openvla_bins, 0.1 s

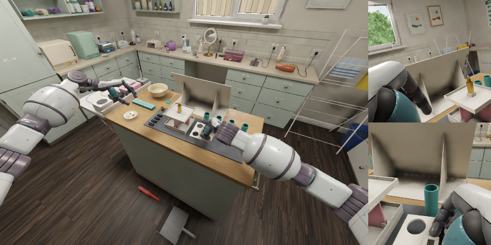R 116 51 801, -46 42 78, 48 -62 61, 9, tips 24 36 132, 26 76 135, 9 55 80. L -312 -138 786, 56 63 53, -68 72 -15, 23, tips 22 -28 154, 22 -88 155, 9 -54 92. Base. Head 0 43. Camera 648, 0 -73 -68

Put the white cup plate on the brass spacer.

127 114 117 128 128 128 0 129 129 128 128 127 128 128 128 128 128 128 128 128 128 128 49 128 128 128 128 128 128 128 128 128 128 128 128 128 128
